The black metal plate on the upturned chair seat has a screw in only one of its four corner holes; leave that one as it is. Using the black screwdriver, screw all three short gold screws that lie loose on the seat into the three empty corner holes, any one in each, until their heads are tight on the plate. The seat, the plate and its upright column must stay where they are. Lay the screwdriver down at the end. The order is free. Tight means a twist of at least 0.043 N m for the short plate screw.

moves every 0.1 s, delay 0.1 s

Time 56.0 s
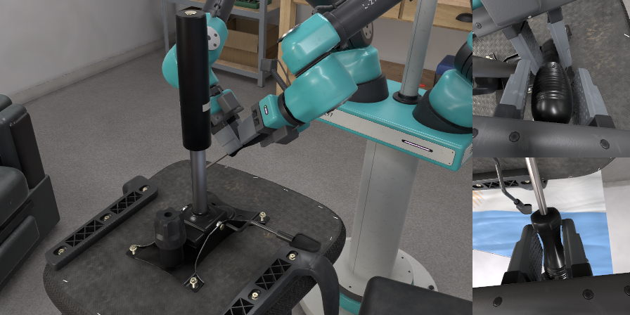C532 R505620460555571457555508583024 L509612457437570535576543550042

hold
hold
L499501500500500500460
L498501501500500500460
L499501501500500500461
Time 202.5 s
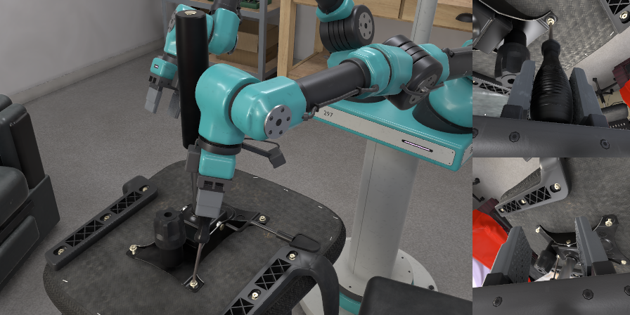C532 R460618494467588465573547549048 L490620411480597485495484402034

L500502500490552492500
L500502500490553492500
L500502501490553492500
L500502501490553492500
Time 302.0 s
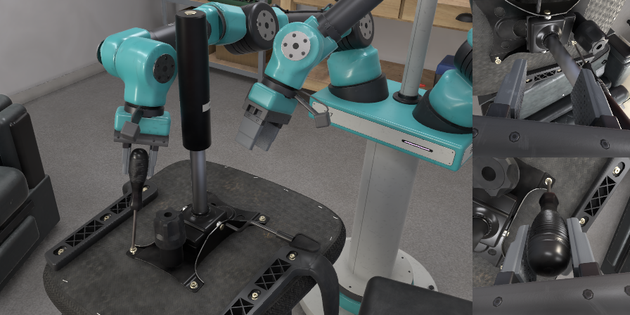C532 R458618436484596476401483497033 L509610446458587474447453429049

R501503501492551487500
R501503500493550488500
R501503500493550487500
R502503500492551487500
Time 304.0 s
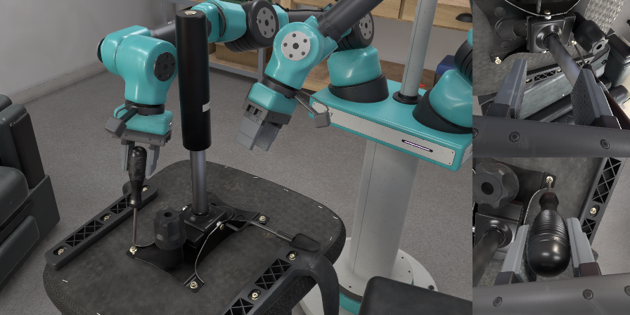C532 R458618437484596477401485505033 L509610446458587474447453429049

R500500499507450511500
R501500499507452511500
R500501499506464509500
R500504499503483504500
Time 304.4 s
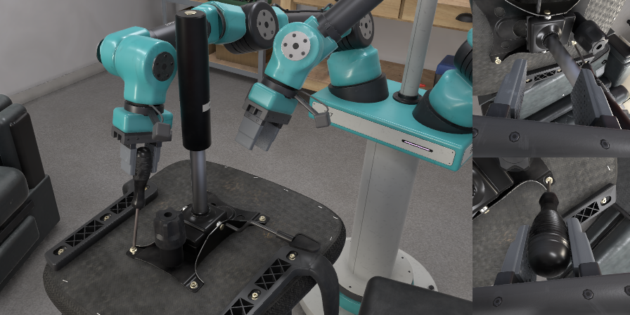C532 R458618436486596476428473436033 L509610446458587474447453429049

R500505499
R500503500500500500500
hold
hold
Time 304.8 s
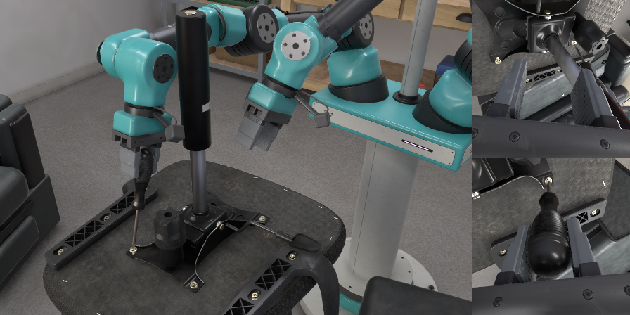C532 R458618436485596476439472426033 L509610446458587474447453429049

R499503500497521495500
R499503501494541490500
R499503501493549488500
R500503501493551488500
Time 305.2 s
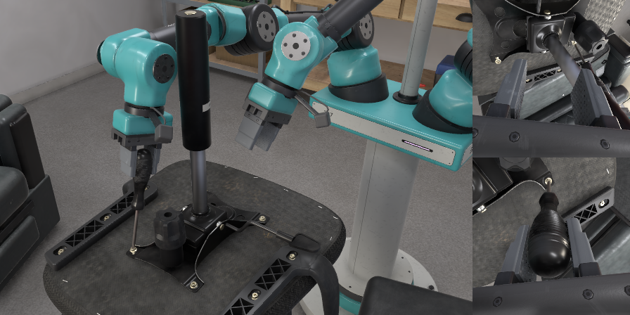C532 R458618436485596476419474447033 L509610446458587474447453429049

R500503501493551488500
R500503501493550488500
R501503501493551487500
R501503500493550488500
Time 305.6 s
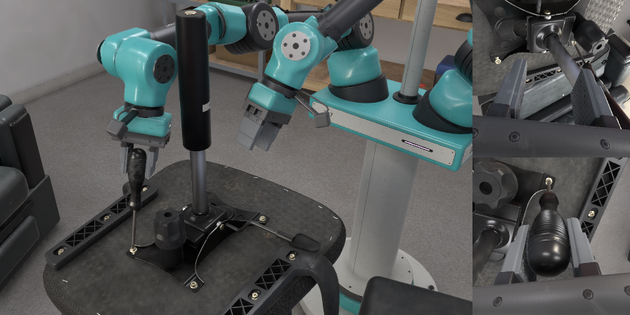C532 R457619436484596477403489520033 L509610446458587474447453429049

R501503500492550488500
R501503500492551487500
R501503500492552487500
R502503500492552487500
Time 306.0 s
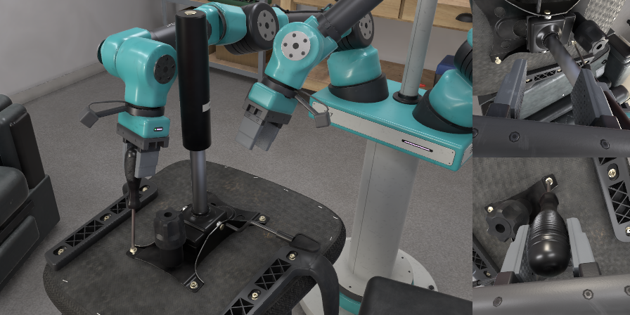C532 R458619437484596478442509581033 L509610446458587474447453429049

R501503500491552487500
R501501500493542489500
R502498500496522494500
R502496500500497500500
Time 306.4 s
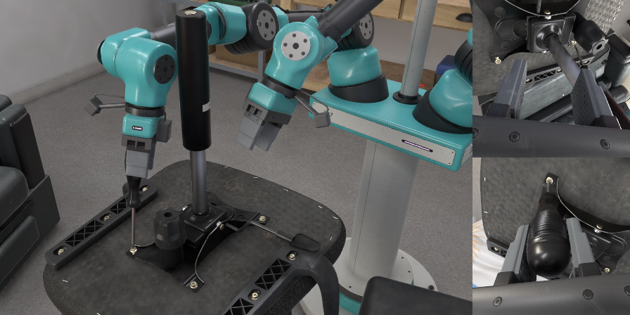C532 R458619437485596478512524597033 L509610446458587474447453429049

R500496500504471507500
R499499500507455511500
R499499500508449512500
R499500499507449512500
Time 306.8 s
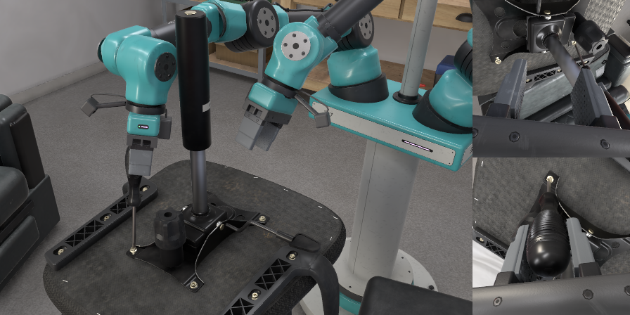C532 R458618437485596478478519596033 L509610446458587474447453429049

R499499499507449512500
R499499500507450512500
R500500499508450512500
R499499499508450512500
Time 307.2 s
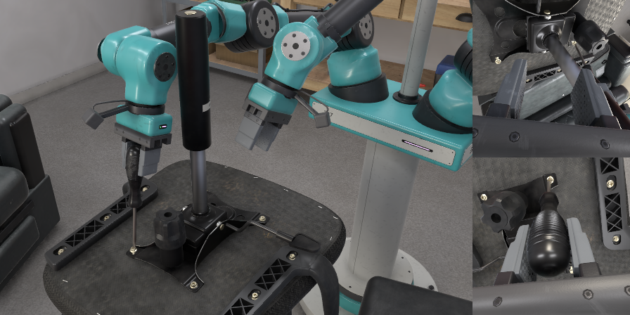C532 R458618437485596477416500554033 L509610446458587474447453429049

R500500499507451511500
R500499500507451511500
R500500499507451512500
R500500499507450512500
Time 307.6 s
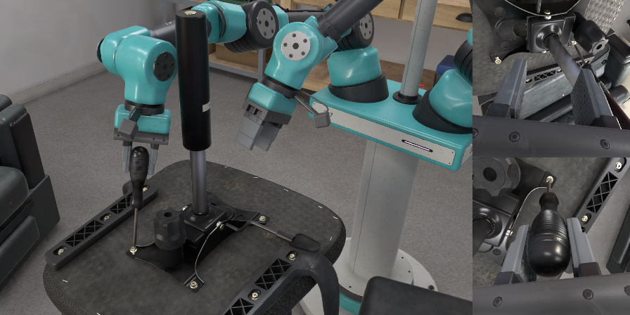C532 R458618437485596477403481483033 L509610446458587474447453429049

R501499499507452511500
R500502499505468507500
R500505499
R499505500498514497500
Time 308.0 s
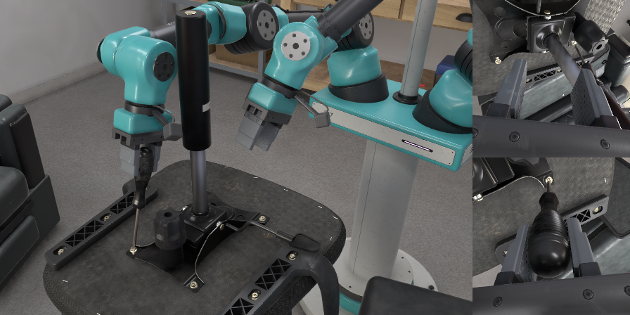C532 R458618436486596476438472427033 L509610446458587474447453429049

R499503501495536491500
R499503501493548488500
R500503501493550488500
R501503501493550488500
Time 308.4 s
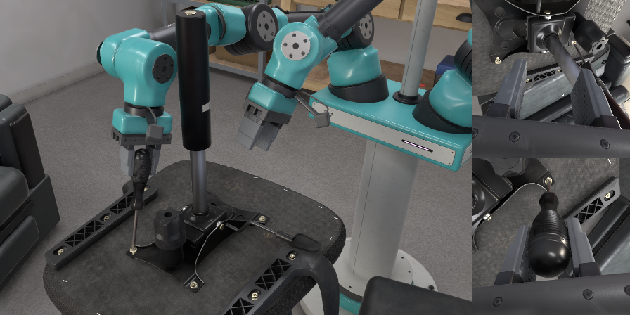C532 R458619436485596476411476461033 L509610446458587474447453429049

R501503500493551488500
R500503500493550487500
R501503500492550487500
R501503501492551487500
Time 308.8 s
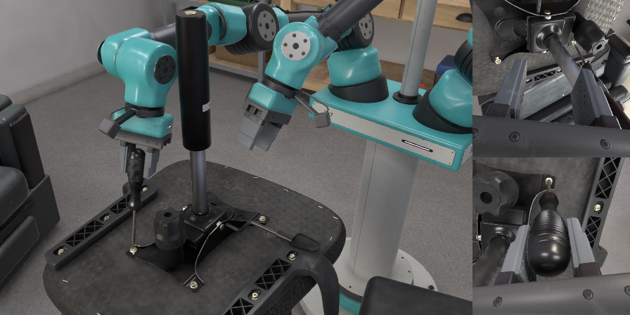C532 R458619436484596477406492533033 L509610446458587474447453429049

R501503500492551487500
R501503500492551487500
R502503499492552487500
R502503499492552487500
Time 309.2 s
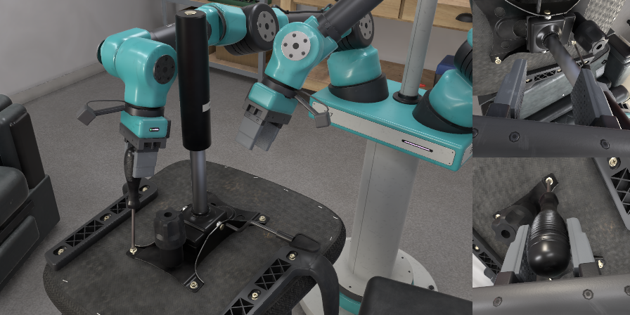C532 R458619437485596478455513589033 L509610446458587474447453429049

R502502499493547489500
R501499500495526493500
R501496501499503498500
R500496501503476505500
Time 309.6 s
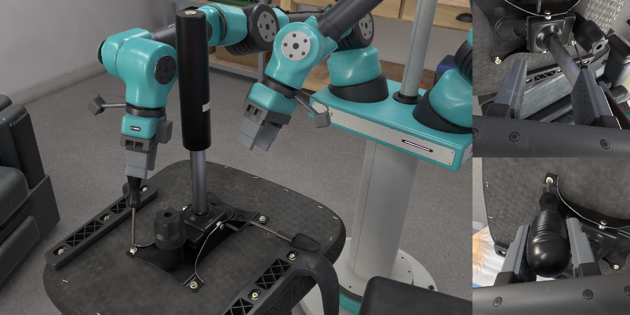C532 R458619437485597478516524596033 L509610446458587474447453429049

R500498500506457510500
R499499500507449512500
R499500499508448513500
R499499499507450512500
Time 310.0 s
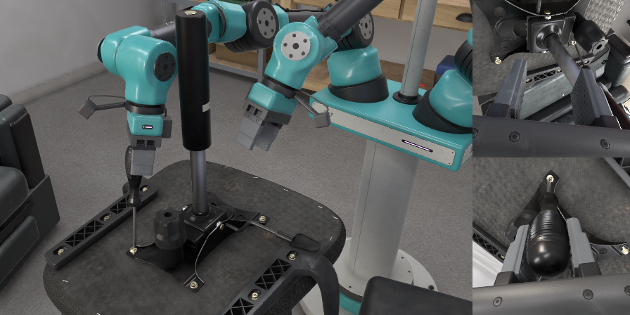C532 R458618437486596478462516591033 L509610446458587474447453429049

R500499499507450512500
R499499500507451512500
R499499499507450512500
R499500499507451511500
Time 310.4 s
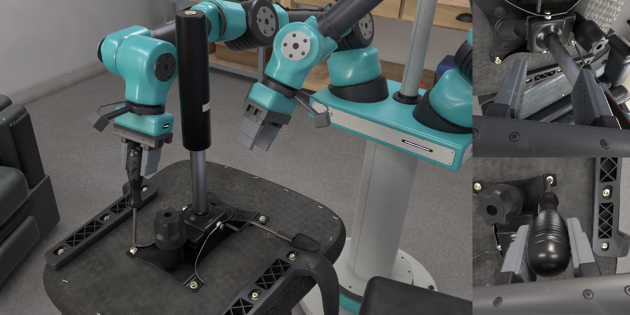C532 R458618437485596477409495541033 L509610446458587474447453429049

R500500499508450512500
R501500499508450512500
R501499499507451511500
R500500499507450511500
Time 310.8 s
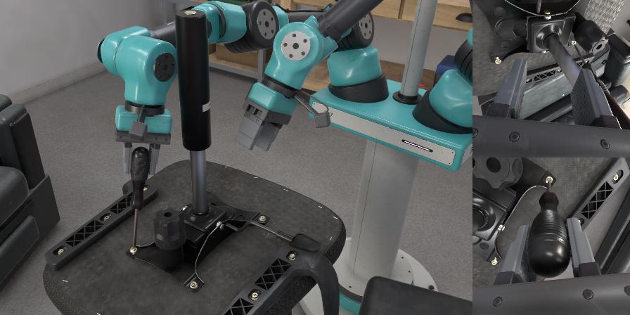C532 R458618436485596477408478468033 L509610446458587474447453429049

R500502499505464509500
R500505499502483504500
R500503500
hold
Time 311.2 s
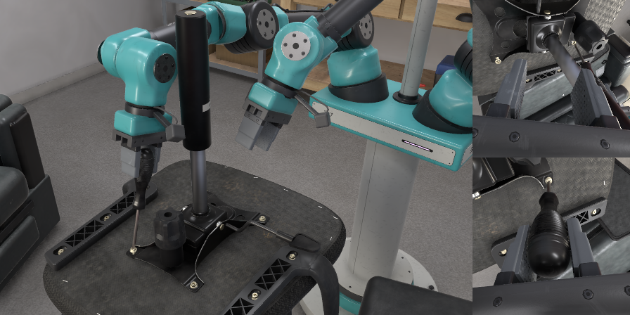C532 R458618436485596476439472426033 L509610446458587474447453429049

R500502500
hold
hold
R500503500499513497500
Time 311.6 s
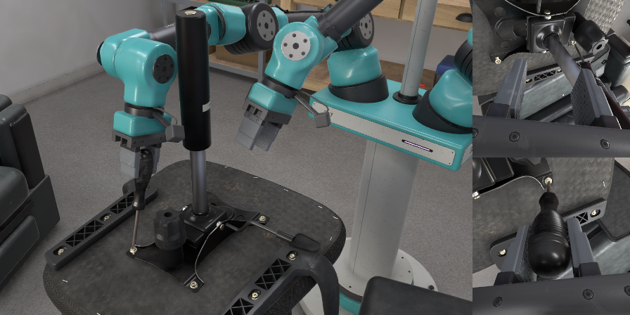C532 R458619436486596475440472426033 L509610446458587474447453429049

R500503500496533492500
R500503501494546489500
R500503501493550488500
R500503501493550488500
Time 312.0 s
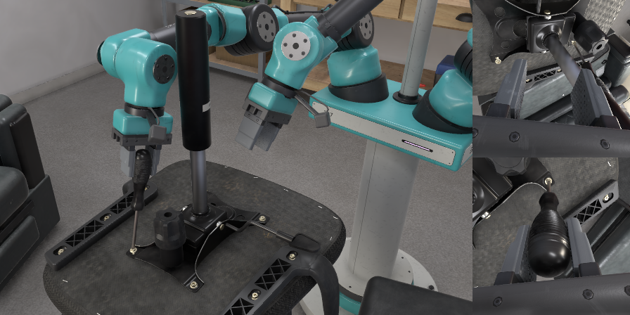C532 R458619436485596476413475457033 L509610446458587474447453429049

R500503501493551487500
R501503501492551487500
R501503501492551487500
R501503501493551487500
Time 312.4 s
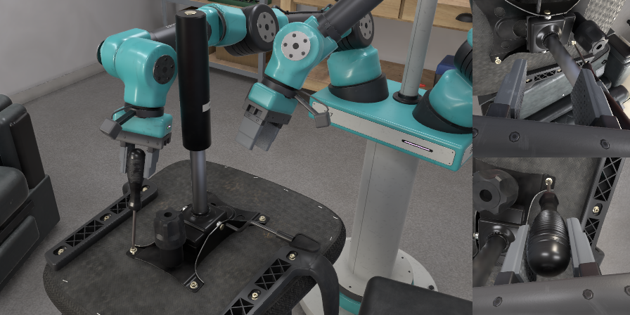C532 R458619436484596477405492530033 L509610446458587474447453429049

R501503500493551487500
R502503500492550487500
R502503500492552487500
R502503499492552487500
